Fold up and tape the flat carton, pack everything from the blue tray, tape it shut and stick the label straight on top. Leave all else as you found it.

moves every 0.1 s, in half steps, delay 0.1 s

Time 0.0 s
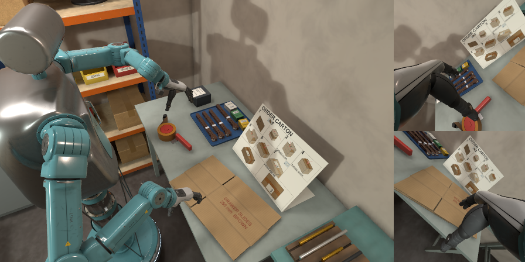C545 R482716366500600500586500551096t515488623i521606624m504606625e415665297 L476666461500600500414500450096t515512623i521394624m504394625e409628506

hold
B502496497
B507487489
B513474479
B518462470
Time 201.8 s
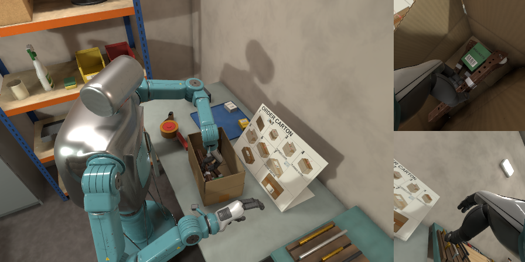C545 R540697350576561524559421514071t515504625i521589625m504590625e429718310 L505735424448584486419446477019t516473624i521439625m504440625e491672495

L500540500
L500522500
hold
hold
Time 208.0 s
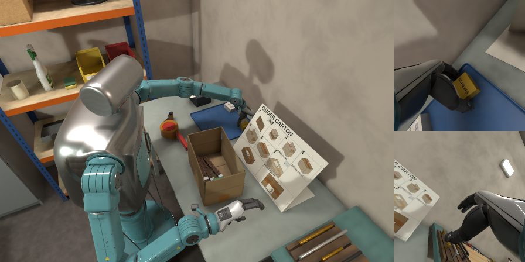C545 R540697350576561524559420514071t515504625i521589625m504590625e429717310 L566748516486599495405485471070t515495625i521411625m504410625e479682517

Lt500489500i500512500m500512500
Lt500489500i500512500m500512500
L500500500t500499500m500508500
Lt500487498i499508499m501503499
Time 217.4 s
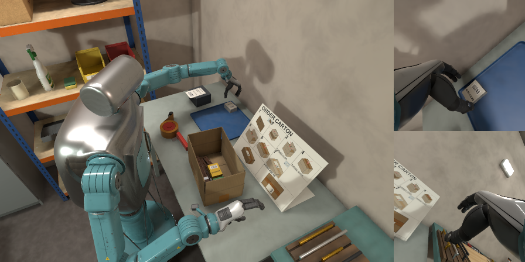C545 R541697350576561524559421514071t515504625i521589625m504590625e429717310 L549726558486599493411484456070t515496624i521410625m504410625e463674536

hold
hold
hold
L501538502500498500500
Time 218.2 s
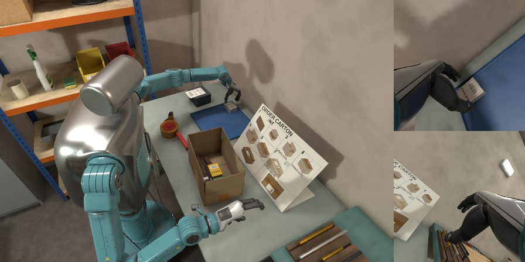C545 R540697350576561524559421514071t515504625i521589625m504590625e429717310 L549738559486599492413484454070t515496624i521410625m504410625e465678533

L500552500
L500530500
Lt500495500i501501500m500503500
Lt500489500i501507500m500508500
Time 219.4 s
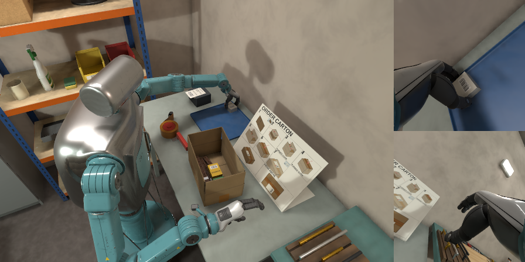C545 R540697350576561524559420514071t515504625i521589625m504590625e429717310 L549748559486599493413485454047t516484624i521422625m504422625e467682529

Lt503461487i499528493m501516496
hold
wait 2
L500462500
L499426496
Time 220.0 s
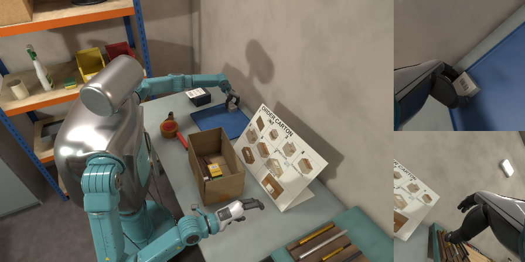C545 R540697350576561524559420514071t515504625i521589625m504590625e429717310 L549748559486599493413484454045t516483624i521422625m504423625e468682529

L495408474496504500500e470462539
L488414445492510501500
L478424425488512502500
L472432414486512503500
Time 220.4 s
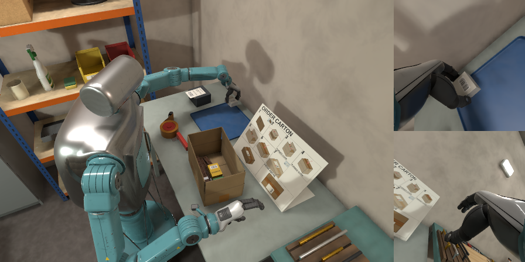C545 R540697350576561524559420514071t515504625i521589625m504590625e429717310 L548732554486599491411483457045t515483624i521422625m504423625e462676537

L469440407484512504500
L469444403484512504500
L471448400484512504500
L469450401482510505500
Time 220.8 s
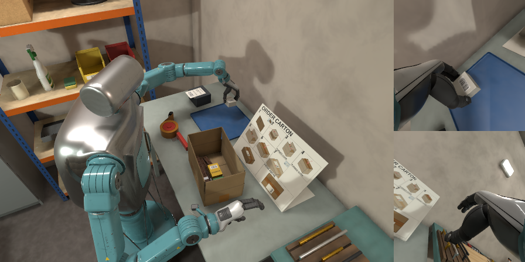C545 R540697350576561524559420514071t515504625i521589625m504590625e429717310 L542718534483597483408478467045t515483624i521422625m504423625e455673541

L468452399482508505500
L468452399482508505500e501488502
L468454399484508504500e504486500
L466456399485508506500e511490496
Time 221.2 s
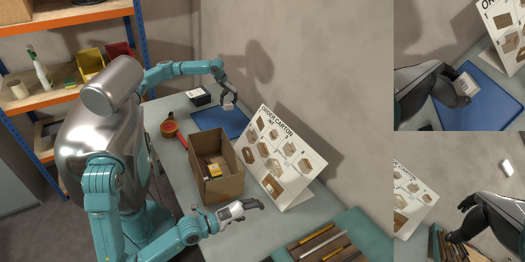C545 R540697350576561524559421514071t515504625i521589625m504590625e429717310 L535708513480594474407473475045t515483624i521422625m504423625e454671542

L465458398488506507500e521498488
L465458396489506506500e528500483
L465460396493506505500e532496482
L465460396494506502500e539498474
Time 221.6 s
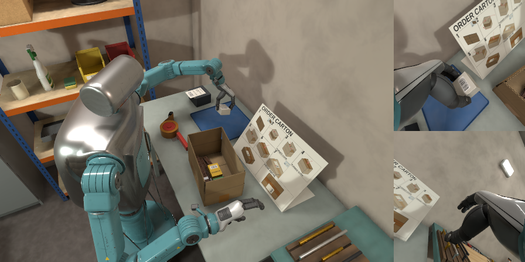C545 R540697350576561524559420514071t515504625i521589625m504590625e429717310 L528699492475591467407468482045t515483624i521422625m504423625e458670541

L465462396498504501500e546496468
L464468394503504501500e555494458
L461480391512502504500e570488441
L460490389523500504500e580472425
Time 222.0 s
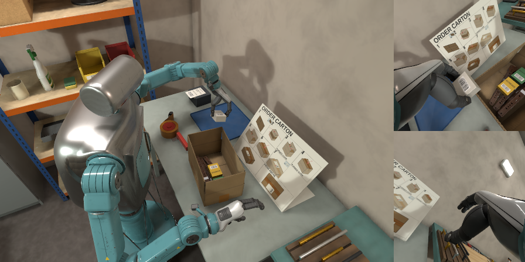C545 R540697350576561524559420514071t515504625i521589625m504590625e429717310 L520691470473591467407467485045t515483624i521423625m504423625e467669534

L460500393534496500500e581444414
L463512407541494495500e572424407
L475544445530496495500e538440443
L491576482e508482486
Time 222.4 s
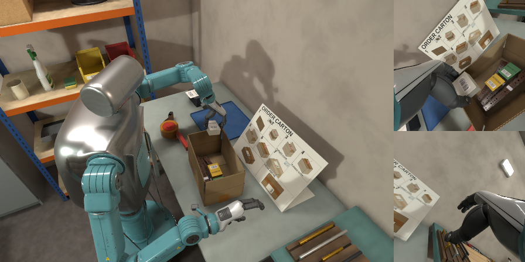C545 R540697350576561524559421514071t515504625i521589625m504590625e429718310 L512692448474596488407471476045t515483624i521423625m504423625e483658517

L501592502e495524510
L501594504e495544508
L500592500
L499592498
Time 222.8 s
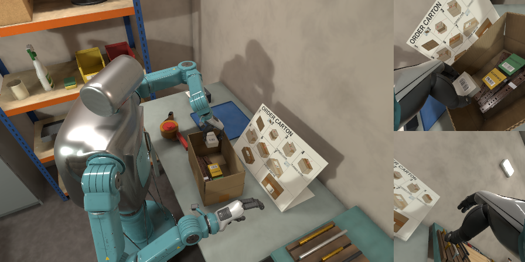C545 R540697350576561524559421514071t515504625i521589625m504590625e429717310 L511709447474596493407474474045t515483624i521423625m504423625e484660515

L500594500
L500590500
L500580500
L498566501
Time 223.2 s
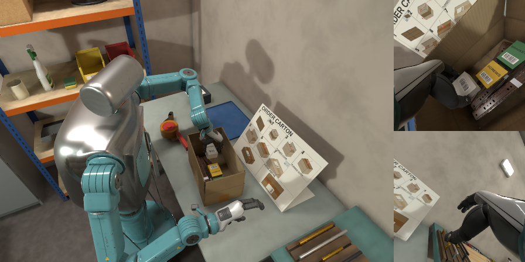C545 R540697350576561524559421514071t515504625i521589625m504590625e429717310 L511729446474596493407473474045t515483624i521423625m504423625e483671515

L500552500
L500540500
L500522500t505461487m500515496
hold
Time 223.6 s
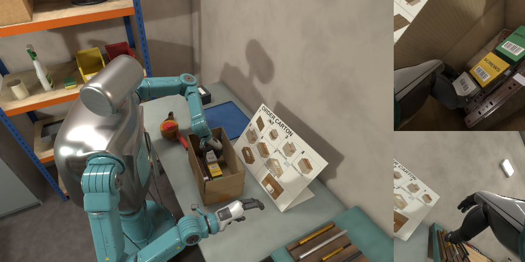C545 R540697350576561524559421514071t515504625i521589625m504590625e429717310 L511740446474596493407473474045t515483624i521423625m504423625e482677514

L500500500
hold
hold
Lt501479496i500514498m500507499
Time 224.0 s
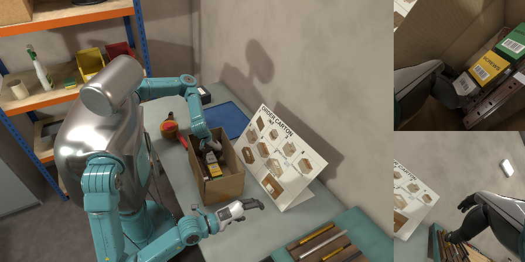C545 R540697350576561524559421514071t515504625i521589625m504590625e429717310 L511741446475596493407474474045t517483624i521423625m504423625e482678514

Lt499500500i500501500m500501500
Lt500501500i500499500m500499500
Lt500501500i500499500m500499500
Lt501500500i500498500m500498500
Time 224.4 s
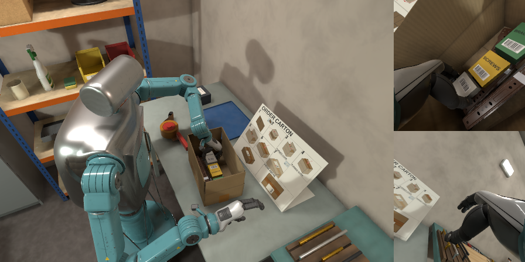C545 R540697350576561524559421514071t515504625i521589625m504590625e429717310 L511741446475596493407474474050t516486625i521421625m504421626e482678514

Lt500501500i500498500m500497500
L500484500t500502500i500497500
L500456500i500498500
L501434491501500497500t499507500i500493500m500494500
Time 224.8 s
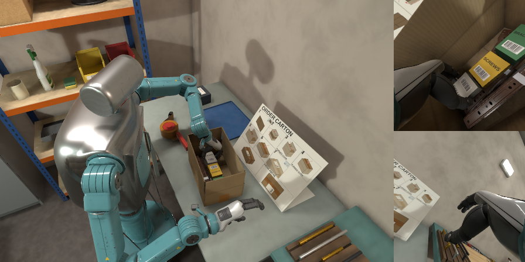C545 R540697350576561524559421514071t515504625i521589625m504590625e429717310 L511739446475596493407474474054t517487625i521418625m504419626e482677514

L502426476502500495500t499511500i500488500m500489500
L504422464503500492500t499512500i500487500m500488500
L505422462503500490500i500493500
L509430467501500491500i500499500e523460466
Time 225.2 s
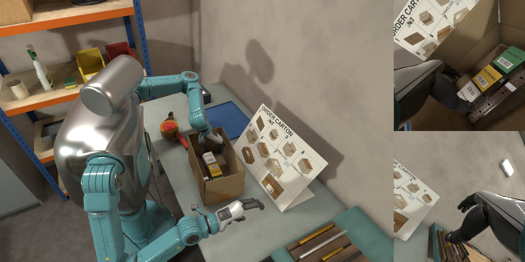C545 R540697350576561524559421514071t515504625i521589625m504590625e429717310 L512723441479598494406478474078t516499625i521405625m504407626e485671511

L519444478502500493500
L533460492
L542476503
L523488504m501500499
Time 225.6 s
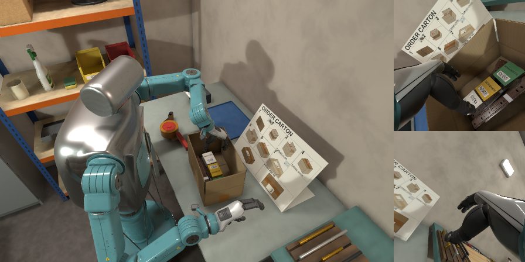C545 R540697350576561524559420514071t515504625i521589625m504590625e429718310 L517713438483598495405482473080t515501625i521405625m504406626e489664506

L483496496
L448498486m501498499
L435500482e505484485
L433500481e507462485
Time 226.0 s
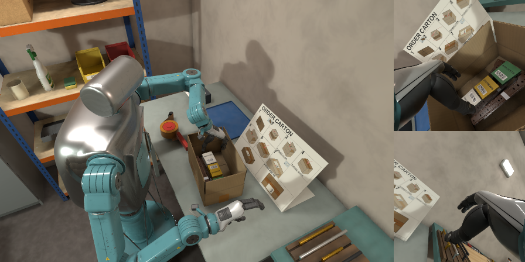C545 R540697350576561524559421514071t515504625i521589625m504590625e429718310 L512712436483598495405483473081t515501625i521405625m505406625e489664505

L433500482m499500500e508458482
L467492491e505470490
L522474507e497476510
L552456514e493472515
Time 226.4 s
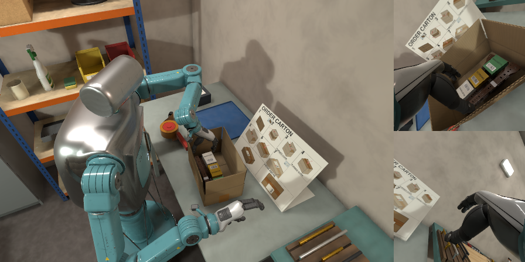C545 R540697350576561524559421514071t515504625i521589625m504590625e429717310 L503710434484599495405483474079t516500625i521405625m504405625e490657502

L551440515
L531444509
L517462504
L509482501
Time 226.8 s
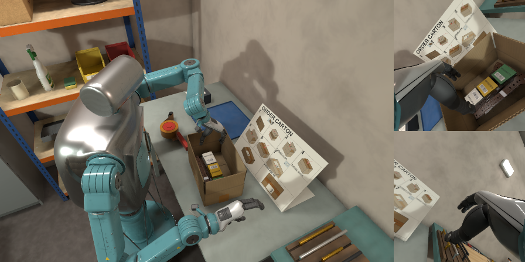C545 R540697350576561524559420514071t515504625i521589625m504590625e429717310 L511699436483598495405482473080t516501625i521405625m504405625e489651505

L504492500
hold
hold
hold
R500494500 L500496500
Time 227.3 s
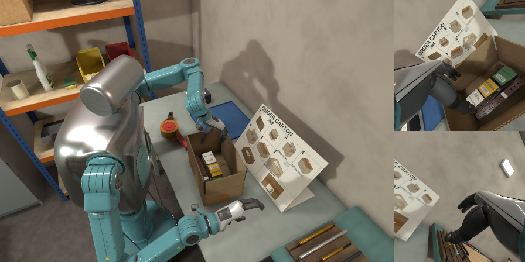C545 R540697350576561524559421514071t515504625i521589625m504590625e429717310 L512698436483598495405482474080t516501625i521405625m504405625e489650505

R498482501e499480496 L498482501e499512496
R498464501499500498500e496460495 L498464501e495514493
R497448499e499448496 L497452499499500498500e493504492
R497442499e502448495 L497446499e491494488
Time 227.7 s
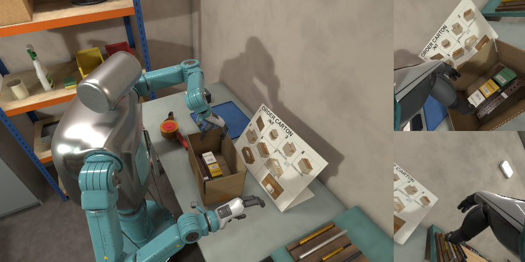C545 R540691350576560524558420515071t515504625i521589625m504590625e429713310 L512692436483598495405483473080t516501625i521405625m504405625e488651504

R500448500e502450495 L500450500e491490488
R502458499e501454497 L503458501e490486491
R502462499e499456498 L500462500e490488491
R501462502e497456499 L500462500e491494486
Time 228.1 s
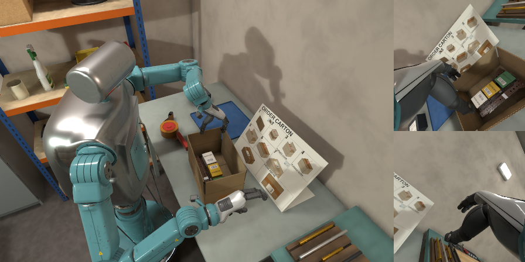C545 R540681350576560524558420515071t515504625i521589625m504590625e429703309 L512682436484599495405483473080t516501625i521405625m504405625e486649503

R501470502e494456502 L502470499e489500487
R502488499501500502500e494470502 L502486499501500502500e491512486
Re496488501 Le495516491
hold
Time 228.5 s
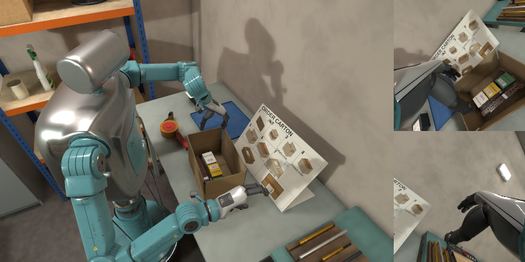C545 R540676350576561524559420514071t515504625i521589625m504590625e428694309 L512677436483598495405482474080t516501625i521405625m504405625e484649500

hold
L500498500
hold
B499497502
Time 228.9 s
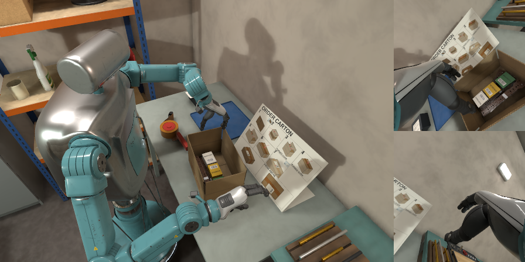C545 R540676350576561524559421514071t515504625i521589625m504590625e428694309 L512677436483598495405482473080t516501625i521405625m504405625e484650500

B496487510
B492472521
B489460529
B488457531
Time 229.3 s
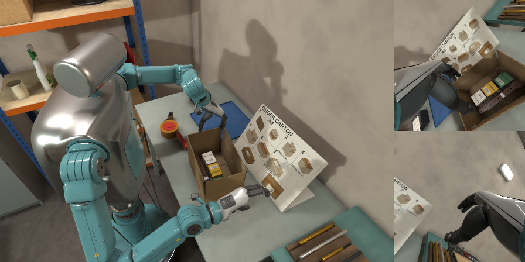C545 R541676348575561527558421517071t515504625i521589625m504590625e430694304 L509677433483598494406482469080t516501625i521405625m504405625e480650496

B489464526
B493478516
hold
hold
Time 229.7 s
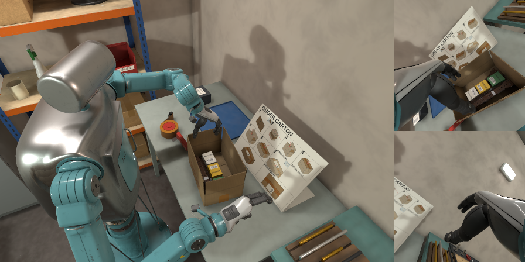C545 R542676343573560532557420521071t515504625i521589625m504590625e435694291 L504677426484598494409483463080t516501625i521405625m504405625e470650486

hold
hold
hold
hold
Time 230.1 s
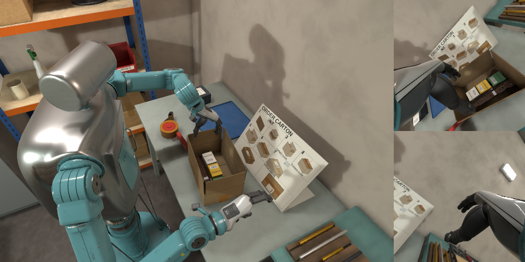C545 R542676344573561532557421521071t515504625i521589625m504590625e435694291 L504677427484598493409482463080t516501625i521405625m504405625e470650487

hold
hold
hold
R506510521490490512500t500504500i500494500m500495500 L511502517490522502500t500506500i500495500m500495501e481496539
R511522545479478525500t500510500i500488500m500489500 L520504535479544506500t500511499i500492500m500489501e461502572
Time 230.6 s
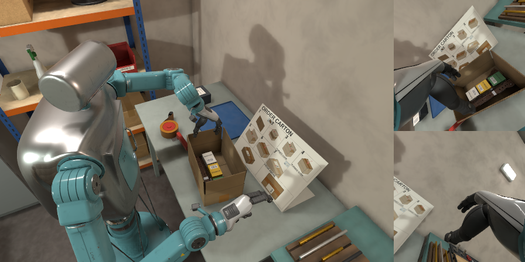C545 R542676344573561532557421521071t515504625i521589625m504590625e435694291 L504677427484598493409482463080t516501625i521405625m504405625e470650487

R512528553475472529500t500511500i500487500m500488500 L525506548474554504500t500515496i500485496m500484498
R508534548474468527500t500511500i500488500m500488500 L524508546472556500500t500516493i500484492m500483493
R506536543475464524500t500510500i500488500m500488500 L523510545474556493500t501516490i500488492m500484490
R504538539478460521500t500509500i500489500m500488500 L521514543475554490500t499513492i500486490m500487491
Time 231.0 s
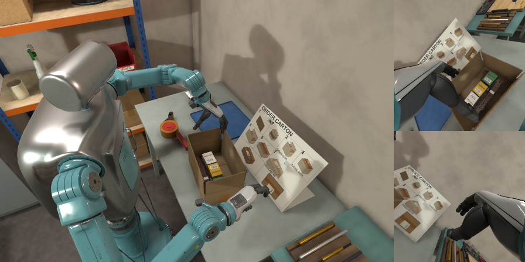C545 R543683354554578532564437544046t515515625i521576625m504577625e448682284 L509678434477596484403477501096t516517621i521391623m504389623e460652501

R503538537480458516500t500510500i500489500m500488500e551466511 L520518546475554486500
R503538535483456511500t500511500i500496500m500490500 L518522547475552479500
R500538534488456507500t500511500i500495500m500495500 L515526546476550475500t500501499i500499499
R501538530491456505500t500504499 L510530543479546472500
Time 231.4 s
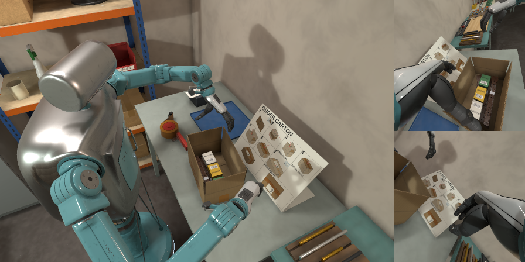C545 R543691361535588532554453570021t515527625i521563625m504562625e459674286 L513682443479595475409491541096t515529614i521377613m504377614e449658511

R500542528493454503500t501514495i499487497m500494498 L507532542480544469500
R499544526494452500500t500502500i500499500m500499500 L505534541482540468500
R497544525497450499500t501511497i500495498m500497499 L502536538482538464500
R494544524499448498500t499494502i501505501m500502501 L497538537483536461500
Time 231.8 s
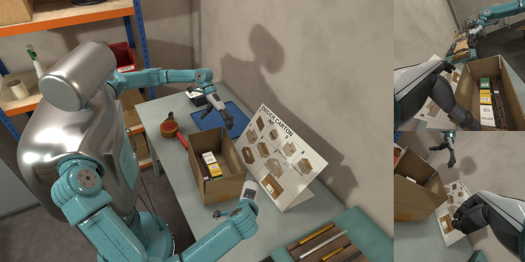C545 R543700367521591536529459586002t516538622i521555624m504557624e467676294 L515688452490593466428517567096t515529613i521378613m504376614e441665514

R494544524499450496500t499496501i500503501 L495538536484534459500
R492544524499450496500t499494502 L493540533484532457500
R490544525500450494500 L493540526485532454500
R487540528502452493500 L494540517487530454500
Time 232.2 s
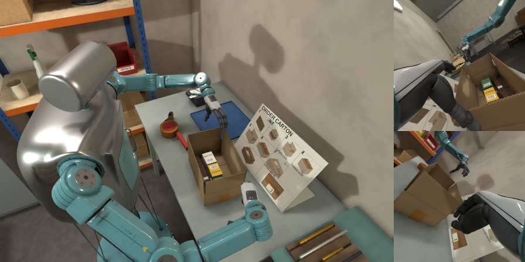C545 R541709373508590542495458591009t515535624i521559625m504559625e475676308 L515696459508589455455544578096t515529613i521378613m504376614e434673514

R483526541502466493500 L501530491490522463500
R482512549500482496500 L507518467493514477500
R489506532 L506506470498506490500
R496502512
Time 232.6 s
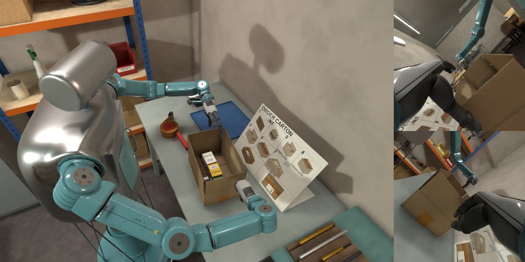C545 R537715381501590545470458586010t515534624i521559625m504559625e481675320 L515702458522581445482559579096t515529613i521378613m504376614e434680509

hold
L500500500500500500500
hold
R499500509 L504500494
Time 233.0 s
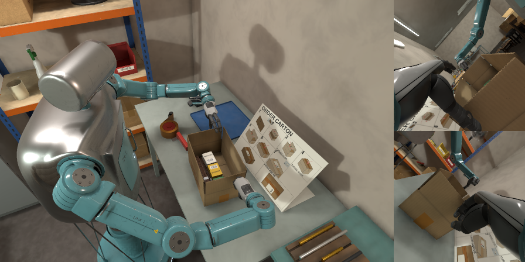C545 R537715383501590544470458586010t515534624i521559625m504559625e481675321 L516702456523580445483559579096t515529613i521378613m504376614e434681508

R498500524501500502500 L510500486
R493498539498500501500 L515502471503500501500
R490494547494502500500 L517502455506500504500
R487492545490502497500 L516504447507500508500
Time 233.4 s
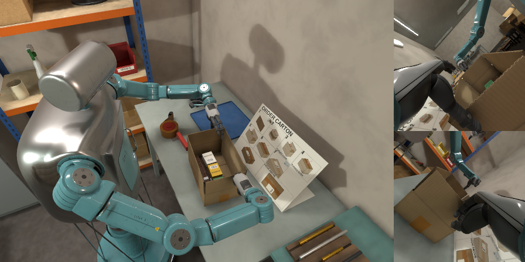C545 R536715388501590543470459586010t515534624i521559625m504559625e481676323 L518702452522581446483558580096t515529613i521378613m504376614e436681507

R488494543492502497500 L517508449507500508500e529494485
R488498541492500497500 L515514456507498508500
R488504541490500497500m499505502e504496511 L513516461507498508500
R491502531m499507502 L509514469507500506500
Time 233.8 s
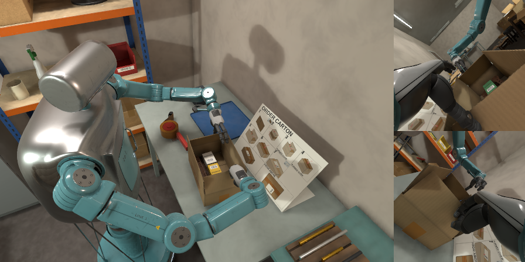C545 R533715396503593537470465589008t515534624i521559625m504554624e481677324 L521704442517586451479551583096t515530613i521378613m504376614e442680503

R496502517m499508502
R498502507500500500500m500507503 L502502493
Rm500507503
hold
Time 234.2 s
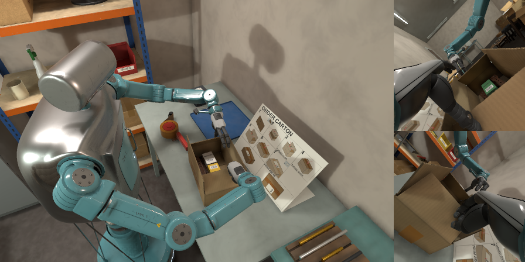C545 R533715399504593535471467590009t515534624i521558625m504558625e481676326 L522706440515587454478549584096t515530612i521378613m504376614e444680501

R498500501
R496502501 L500502496
R479508508496500500500m500505501 L504512483501500504500
R461514517493500498500 L508522471507500506500
R451518518490500497500 L510532464512500510500
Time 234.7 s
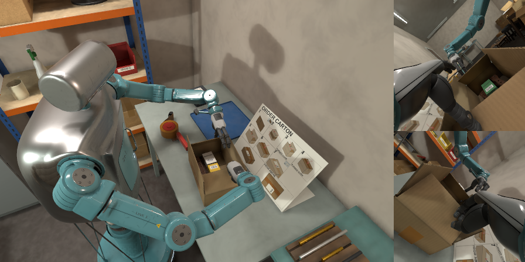C545 R531715400504594534471468590010t515534624i521559625m504560626e480677325 L522707439515588454477548585096t515530612i521378613m504376614e445680501

R449520517490500497500 L510540464519500512500
R449524513491500499500i501503501m500502501 L511546466524500512500
R451528512491502499500 L509550469527502513500
R452532508490502497500i501504502m500500501 L507556474529502515500
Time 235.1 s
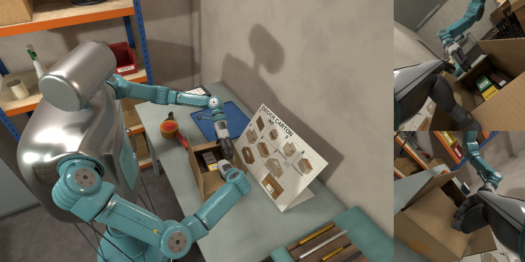C545 R522718403506596528471475592011t515534624i521557624m504562626e477681321 L524714433507594467474534590096t515530612i521378613m504376614e451679495

R453532507490500497500i500505502m500499500 L505558479531500514500t500499501
R469532508491500499500m500497499 L503562484535502514500
R484528508491500499500i500504501m500497499 L502560489534502515500
R493520505494500500500i500500499 L500540494523502509500t501498501
